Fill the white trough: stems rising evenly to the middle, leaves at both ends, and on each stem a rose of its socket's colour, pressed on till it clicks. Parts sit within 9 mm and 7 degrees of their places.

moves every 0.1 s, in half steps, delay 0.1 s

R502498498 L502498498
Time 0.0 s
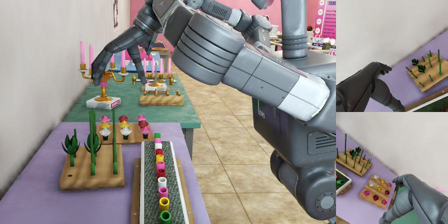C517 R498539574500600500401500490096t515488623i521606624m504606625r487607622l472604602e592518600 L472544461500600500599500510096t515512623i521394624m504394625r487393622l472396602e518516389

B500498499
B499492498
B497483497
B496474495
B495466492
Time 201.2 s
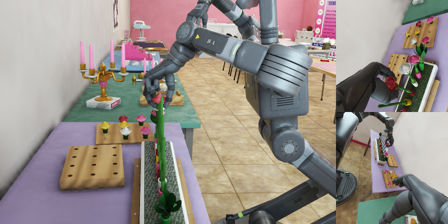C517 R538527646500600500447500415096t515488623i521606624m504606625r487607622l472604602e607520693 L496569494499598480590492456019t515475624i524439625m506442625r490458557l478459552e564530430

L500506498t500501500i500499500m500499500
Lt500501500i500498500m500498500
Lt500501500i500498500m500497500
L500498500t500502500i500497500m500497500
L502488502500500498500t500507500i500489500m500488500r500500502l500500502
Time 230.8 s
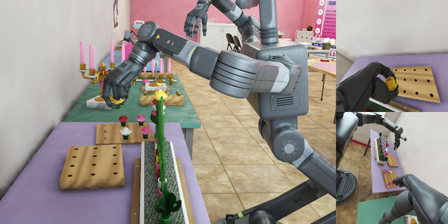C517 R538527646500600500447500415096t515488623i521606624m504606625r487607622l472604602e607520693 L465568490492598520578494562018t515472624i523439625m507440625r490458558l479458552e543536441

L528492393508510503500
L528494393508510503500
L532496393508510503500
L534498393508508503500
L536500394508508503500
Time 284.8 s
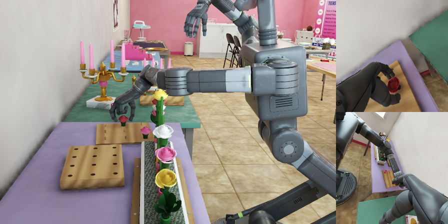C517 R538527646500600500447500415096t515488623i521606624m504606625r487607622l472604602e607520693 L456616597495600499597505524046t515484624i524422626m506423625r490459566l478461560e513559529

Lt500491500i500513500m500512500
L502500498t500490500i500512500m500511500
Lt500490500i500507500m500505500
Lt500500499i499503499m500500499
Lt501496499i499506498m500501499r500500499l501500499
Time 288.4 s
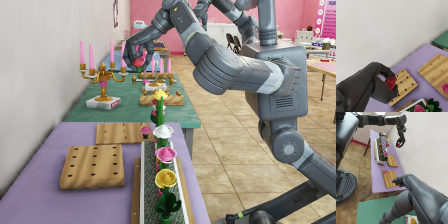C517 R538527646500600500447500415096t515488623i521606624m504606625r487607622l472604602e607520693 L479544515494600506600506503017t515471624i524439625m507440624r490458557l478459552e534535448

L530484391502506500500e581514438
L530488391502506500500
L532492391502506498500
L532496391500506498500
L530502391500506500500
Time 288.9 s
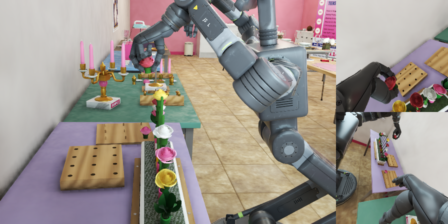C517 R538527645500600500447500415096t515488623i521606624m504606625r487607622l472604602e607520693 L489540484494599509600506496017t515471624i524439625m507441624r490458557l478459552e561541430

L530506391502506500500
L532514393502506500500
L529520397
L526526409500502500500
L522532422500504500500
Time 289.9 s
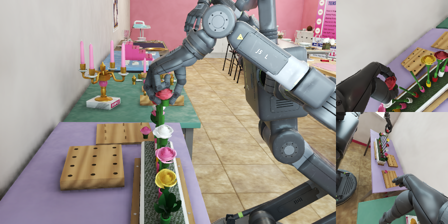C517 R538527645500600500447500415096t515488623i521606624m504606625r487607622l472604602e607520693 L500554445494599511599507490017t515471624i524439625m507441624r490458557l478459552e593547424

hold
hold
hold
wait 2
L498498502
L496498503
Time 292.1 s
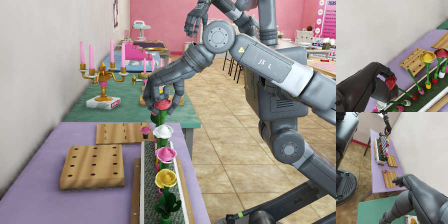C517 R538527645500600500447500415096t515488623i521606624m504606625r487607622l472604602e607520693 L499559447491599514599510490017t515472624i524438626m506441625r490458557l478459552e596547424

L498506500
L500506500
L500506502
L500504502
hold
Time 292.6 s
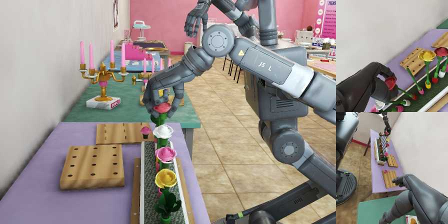C517 R538527645500600500447500415096t515488623i521606624m504606625r487607622l472604602e607520693 L499561447491599514599510490017t515472624i524438626m506441625r490458557l478459552e597547424

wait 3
L498504502t500498499i499503499m500500499
L498506502t500501500i500501500m500501500
L500506502i500499500m500499500
Lt500501500i500498500m500498500
Lt500502500i500497500m500497500
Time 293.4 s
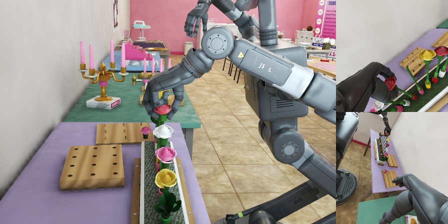C517 R538527645500600500447500415096t515488623i521606624m504606625r487607622l472604602e607520693 L499562447491599514599510490019t514473624i524438626m506441624r490458557l478459552e598547424

L500496500t500503500i500496500m500496500
L500486498499500496500t501508500i500490500m500489501r500501504l500500502
L500476498499500494500t501512500i500486499m500484501l500500503
L501466496497502492500t500515500i500485499m500482501l500501504
L501460494497502492500t500509500r500500502l500500503
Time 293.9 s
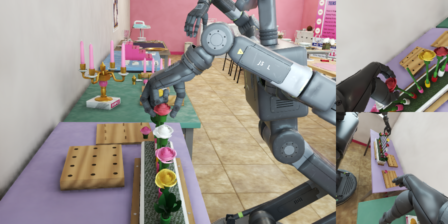C517 R538527645500600500447500415096t515488623i521606624m504606625r487607622l472604602e607520693 L499560447493599513599508490039t515481624i524427626m506429625r490459560l478459554e595547424

L501464496497502492500t500503500r500500502l501502503
L500472498497500492500r500500502l501501503
L500484498r500500502
Lr500500502
hold
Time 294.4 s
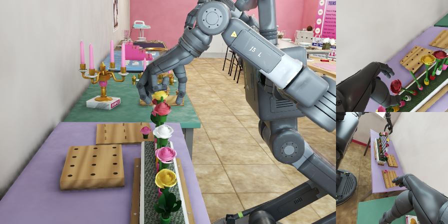C517 R538527645500600500447500415096t515488623i521606624m504606625r487607622l472604602e607520693 L500552445500599511599501489057t515489624i524417625m506417626r490459564l479461559e587547424

Lr500501501
Lr500501501
hold
Lt500497500i500503500m501503500
Lt500492500i500509500m501509500
Lt500488500i500512500m500512500
Lt500489500i500512500m500513500
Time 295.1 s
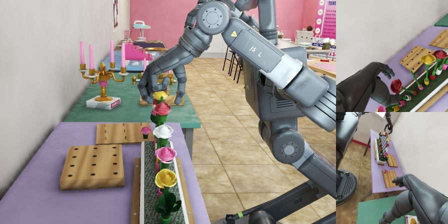C517 R538527645500600500447500415096t515488623i521606624m504606625r487607622l472604602e607520693 L500552445500599511599501489046t515484624i524423625m507423626r490460566l479460559e587547424

Lt500490500i500512500m500512500
Lt500491500i500505500m500506500
Lt500497500i500505500m500504500
Lt500499500i500501500
Lt500496499i500503500m500504499
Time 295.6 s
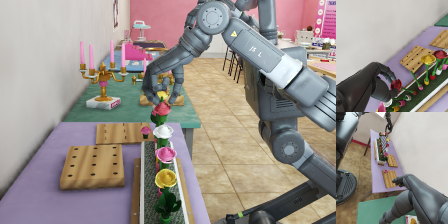C517 R538527645500600500447500415096t515488623i521606624m504606625r487607622l472604602e607520693 L500552445500599511599501489020t515471625i524436625m506437626r490460566l479460559e587547424

Lt500498500i500501500m500500499
Lt500496499i500502499m500501499
L498502500t500500501i500499500m500499500
L497508496502500500500t500500501i500499500
L498512498t500501500
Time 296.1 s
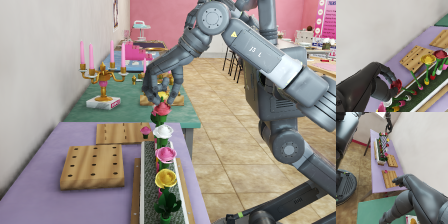C517 R538527645500600500447500415096t515488623i521606624m504606625r487607622l472604602e607520693 L500552445500599511599501489016t515469625i524438625m506438625r490460566l479460559e588547424

L500512500
L500514502
L498516502
Lt500498500m500501500
L498512502t500494499i500502500m500502500r500500499
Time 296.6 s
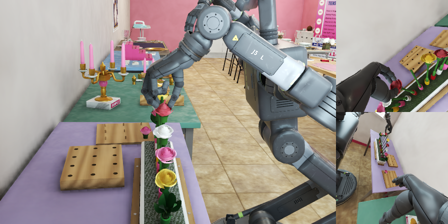C517 R539527646500600500447500415096t515488623i521606624m504606625r487607622l472604602e607520693 L500554445499599512599502490019t515470624i524437625m506436625r490460566l479460559e589547424

Lt501492498m500504499r500500497l500500498
hold
Li499501499r500500497l500500498
Ll501499498
hold
Lr500499498l500500498
L498510500m499505499r500499499l500500499
L498492498t500502501i501493502m500497500r500499500l500501500
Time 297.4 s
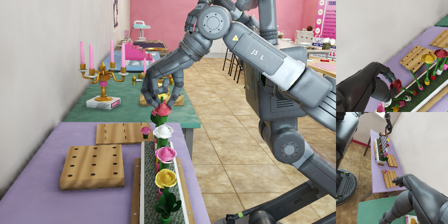C517 R539527646500600500447500415096t515488623i521606624m504606625r487607622l472604602e607520693 L500554445499599512599502490017t515469624i523439624m507435625r490460561l479460555e589547424

L498470500t500518501i501479502m500484500r500500502l500500502
L495450507500496498500t500529501i501472501m500474500r500500504l500500503
L495442522500490498500t500525500i500478499m500479500r500499503
L492450547498486500500r500500502l500500502
L489464573498484500500r500500502e449488507
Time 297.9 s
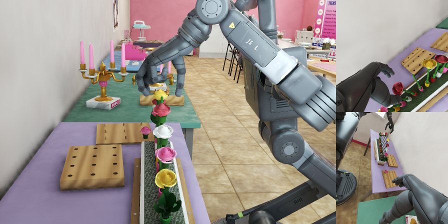C517 R538526645500600500447500415096t515488623i521606624m504606625r487607622l472604602e607520693 L499545446500599512600501493067t515493625i524412626m506412626r490459564l478460558e582546424

L486484595498480500500e446484509
L484500607498474500500r500501501l501501501e440484514
L485514613496470499500e429486521
L484522611496468499500
L484528609498468500500
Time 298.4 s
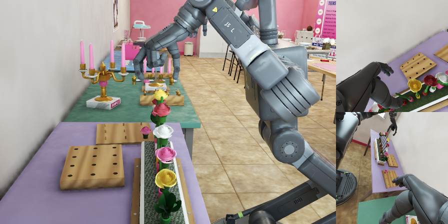C517 R538527645500600500447500415096t515488623i521606624m504606625r487607622l472604602e607520693 L496542471498600509599501514075t515498625i524408625m507409626r490460566l479461559e566543428

L486534609498466498500e409476547
L486538605498464498500e416456556
L486540605498462500500e421444562
L487542601498462500500e424440571
Re500500500 L487548599498462500500e428436586
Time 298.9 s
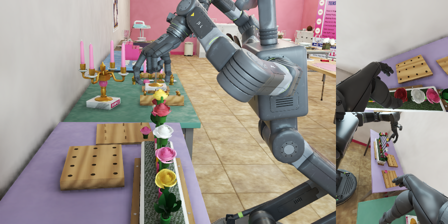C517 R538527646500600500447500415096t515488623i521606624m504606625r487607622l472604602e607520693 L491552500497600505590501544075t515498625i524408625m507409626r490460566l479461559e544534441

L487550597498462500500e435432596
L488554595498462498500e442434607
L488556595498462498500e448436620
L488558593496464499500e453450629
L488562589496466501500e453482627
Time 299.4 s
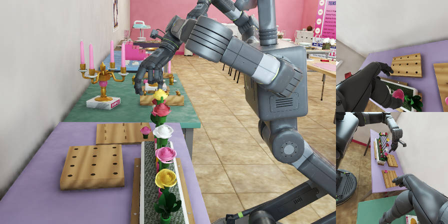C517 R538527646500600500447500415096t515488623i521606624m504606625r487607622l472604602e607520693 L488566526497600501569501572075t515498625i524408625m507409626r490460566l479461559e526516467

L489566587498466500500e454514621
L489570583500468500500
L490574579498470500500
L491580573498474500500
L494582564500476500500
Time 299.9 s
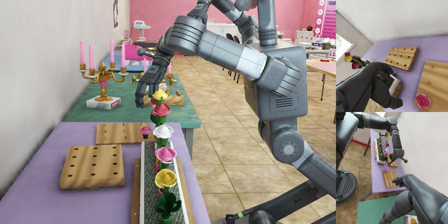C517 R538527646500600500447500415096t515488623i521606624m504606625r487607622l472604602e607520693 L484585549498600496543504590075t515498625i524408625m507409626r490460566l479461559e514520500

L496578550500482500500
L498570534500486500500
L498556516500492500500e493558525
L501540504500496502500e493556505
L502520498
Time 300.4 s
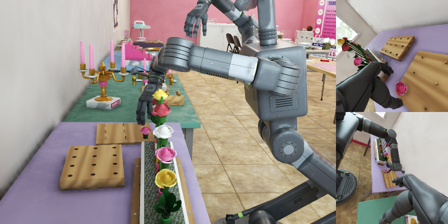C517 R538527646500600500447500415096t515488623i521606624m504606625r487607622l472604602e607520693 L482604561499600495529505596075t515498625i524408625m507409626r490460566l479461559e511537516

hold
hold
hold
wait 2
L505498495
hold
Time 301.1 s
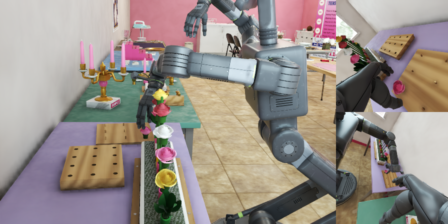C517 R538527646500600500447500415096t515488623i521606624m504606625r487607622l472604602e607520693 L482607562498600495528506596075t515498625i524408625m507409626r490460566l479461559e510540516

hold
hold
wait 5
L500512498t500496500i500506500m500505500
L500526500502498498500t500491500i500511500m500510500e498530502
L500538500t500489500i500512500m500512500e496548501
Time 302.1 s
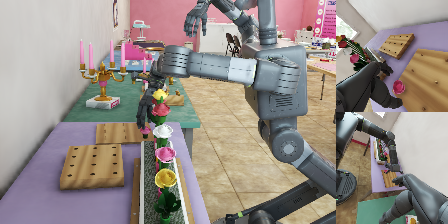C517 R538527646500600500447500415096t515488623i521606624m504606625r487607622l472604602e607520693 L483608561498600495528506596073t515498625i524410625m507410626r490460566l479461559e510541516

L500542500t500490500i500512500m500512500e498544502
L500536500t500490500i500512500m500513500e499534504
L500522500t500491500i500512500m500513500e502526502
L502510498t500490500i500512500m500513500
Lt500490500i500511500m500506500
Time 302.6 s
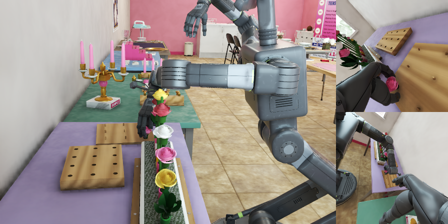C517 R538527646500600500447500415096t515488623i521606624m504606625r487607622l472604602e607520693 L482618562499600495527505596036t515481625i524430625m507431626r490460566l479461559e510551516

Lt500489500i500506500m500506500
Lt500499499i499501499m500502499
Lt501496498i499503498m500503498r500500498l500500498
Lt501497498r500500497
Lt501495499i500505499m500504499r500500497l501500497
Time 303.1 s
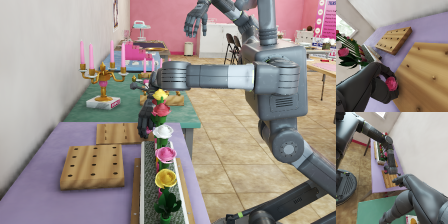C517 R538527646500600500447500415096t515488623i521606624m504606625r487607622l472604602e607520693 L482618561499600495527505596022t515474624i524437625m507439625r490460566l479461559e510552516

Lt500496500r500500497
Ll500499498
hold
Lt500494499i499502500r500499498l500499499
L502496498
L500482498
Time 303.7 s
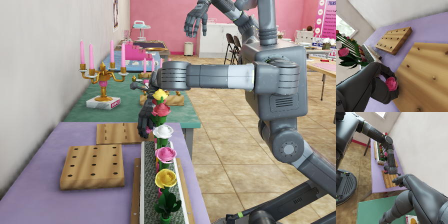C517 R538527646500600500447500415096t515488623i521606624m504606625r487607622l472604602e607520693 L482618562499600495528505596021t515474624i524437625m507440625r490459560l479460555e510552516

L500462498
L501440494500502500500e501448494
L500426486500506500500e503418490
L498414469500510500500e509396475
L496408453500514500500e518388458
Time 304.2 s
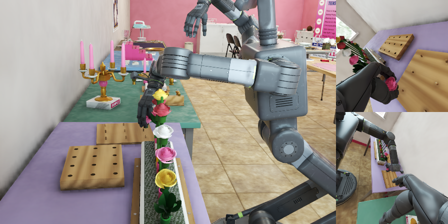C517 R538527646500600500447500415096t515488623i521606624m504606625r487607622l472604602e607520693 L482603559499600495532505595021t515474624i524437626m507440625r490459560l479460555e510536512

L496408439500516500500e527386447
L499414431500518500500t501495499i499505499l500500499e532404440
L502418426500520500500t501494499r499499499e534424422
L502422424500522500500t501493499e542428423
L502426420500524500500r500499498l500499499e549436418
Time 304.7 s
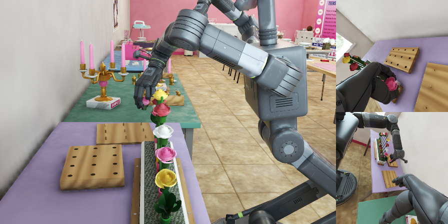C517 R538527646500600500447500415096t515488623i521606624m504606625r487607622l472604602e607520693 L481582543498600496546505589020t515474624i524438626m507440625r490459560l478460554e517515498

L505428416500524500500e550454410
L507430414498524500500l500500499e553470400
L507432412498526500500e557480401
L512438411500526500500e561494401
L514438409500524500500e567500402
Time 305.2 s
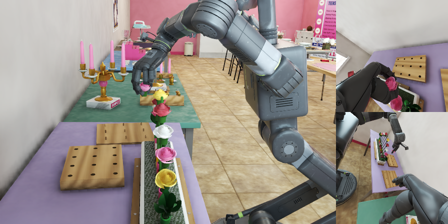C517 R538527646500600500447500415096t515488623i521606624m504606625r487607622l472604602e607520693 L483564520497600496565505576020t515474624i524438626m507440625r490458558l478459553e531503473

L516444407500524500500e571512404
L518444406500526500500
L520450406498524500500
L521452404498522500500
L524458404500522500500
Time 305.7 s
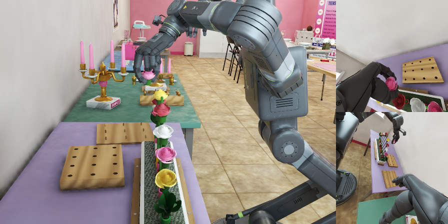C517 R538527646500600500447500415096t515488623i521606624m504606625r487607622l472604602e607520693 L487549496496600497581505559020t515474624i524438626m507440625r490458558l478459553e551508447

L529460403500520500500
L531468403500518500500
L532476407498516500500e555570453
L531486419498514500500e545566463
L527500435498510500500e534560474
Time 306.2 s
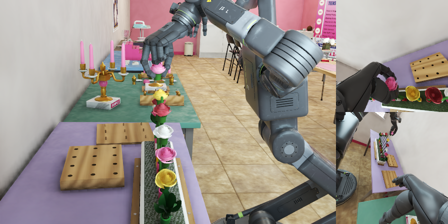C517 R538527645500600500447500415096t515488623i521606624m504606625r487607622l472604602e607520693 L496541470495600498590505544020t515474624i524438626m507440625r490458558l478459553e569524431

L518516458500506500500
L511528477t500496500m499502500
L503530492r500500501
L500530498t500495499i500504499l501500501
L500518500m500502499
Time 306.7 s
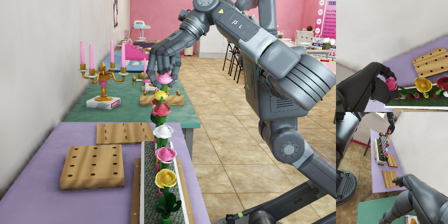C517 R538527645500600500447500415096t515488623i521606624m504606625r487607622l472604602e607520693 L499547462495600498591505541021t515475625i524438626m506440626r490458558l478459553e576536426

hold
L500500502
hold
hold
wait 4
L496504499500502502500
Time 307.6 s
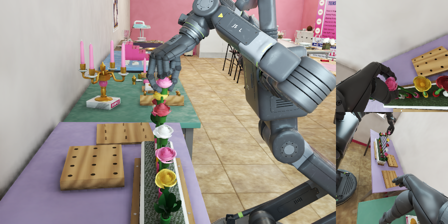C517 R538527645500600500447500415096t515488623i521606624m504606625r487607622l472604602e607520693 L499548462495600498591505541020t515474624i524438626m506440626r490458559l479459553e576537426

L492508499499502504500
L494510499
L498508500
L500506500
L500506500
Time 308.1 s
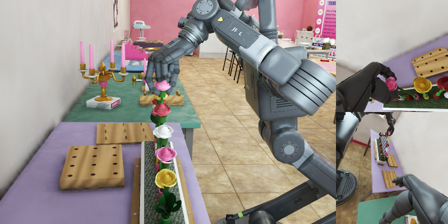C517 R538527645500600500447500415096t515488623i521606624m504606625r487607622l472604602e607520693 L498550462493600498591507540020t515474624i524438626m506440626r490458559l479459553e577538426

L500506500
L500508500
hold
hold
hold
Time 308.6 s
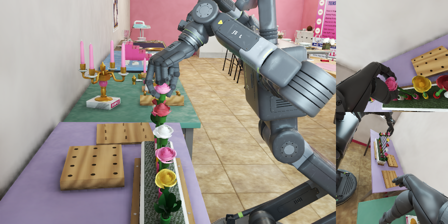C517 R538527645500600500447500415096t515488623i521606624m504606625r487607622l472604602e607520693 L498552462493600498591507540020t515474624i524438626m506440626r490458559l479459553e577539425

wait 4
L498500502
hold
L498500502
hold
hold
L500502500t501497499i499503499
L500506500t500499500i500501500m500501500
Lt500501500i500499500m500499500
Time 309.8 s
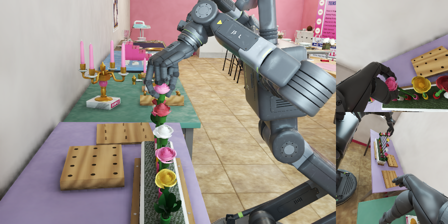C517 R538527645500600500447500415096t515488623i521606624m504606625r487607622l472604602e607520693 L498553463493600498591507540020t515474624i524438625m506440626r490458559l479459553e577539425

Lt500501500i500498500m500498500
Lt500501500i500498500m500498500
Lt500502500i500498500m500497500
L500488500502500498500t500505500i500493500m500493500r500500501l500500501
L500478498502500496500t500510500i500488500m500485500r500500502
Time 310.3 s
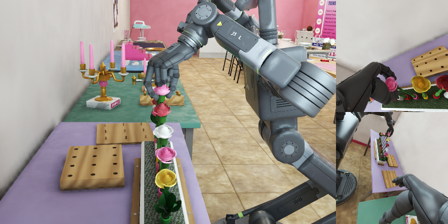C517 R538527645500600500447500415096t515488623i521606624m504606625r487607622l472604602e607520693 L498553463493600498591507540025t515477624i524435626m506438626r490458559l479459553e577539425

L500468498503500492500t500515500i500484500m500482500r500500503l500500503
L500464498503500490500t500510500r499500503
L500466498503500492500t500504500
L502474498503500494500t500499500i499498500r500500502l500500502
L502484500
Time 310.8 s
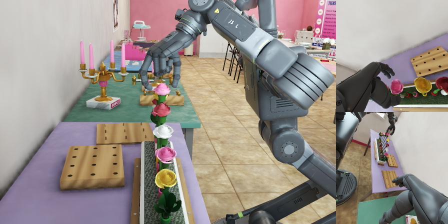C517 R538527645500600500447500415096t515488623i521606624m504606625r487607622l472604602e607520693 L498546462500600501592500540058t515491624i524418626m506418626r490458563l478459557e574535427

hold
Lr500501501l500501501
hold
Lr500501501
Lr500501501l501501501
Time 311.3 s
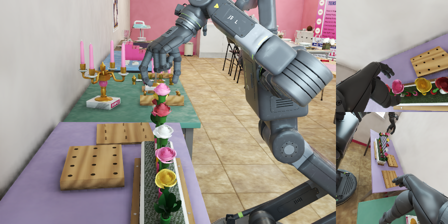C517 R538527645500600500447500415096t515488623i521606624m504606625r487607622l472604602e607520693 L498544462501600502592499540057t514489624i523417626m506417626r490459565l478460559e573534427

hold
Lt501499500m500501500
Lt501493500i500506500m500507500
Lt500488500i500511500m500512500
Lt500488500i500512499m500513499
Lt500490500i500513499m500513499
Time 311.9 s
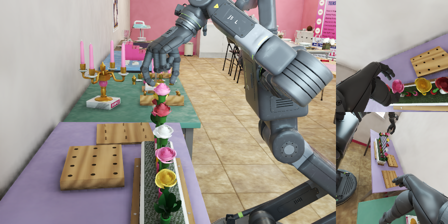C517 R538527645500600500447500415096t515488623i521606624m504606625r487607622l472604602e607520693 L498544462501600502592499540040t515481624i523425626m506427626r490460566l479461560e573534427

Lt500491500i500505500m500505500
Lt500497500i500504500m500504500
Lt500497500i500504500m500502500
Lt500499500i500501500m500501500
Lt500493498i500503499m500503499r500500499l500500499
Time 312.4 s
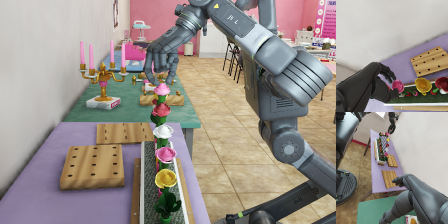C517 R538527645500600500447500415096t515488623i521606624m504606625r487607622l472604602e607520693 L498544462501600502592499540020t515472624i524436625m506437625r490460566l479461560e573534427

Lt500499500i501500500m500501500r500500501l500499500
Lt500494499i500503500m500503499r500500499l500500499
Lt500501501i500500501m500499501r500500501l500500501
Lt500497500i499501500m500501500r499500500l501500500
Lt500502501m500499501r500500501
L500502500m500499500
L502506500498500500500i501500500
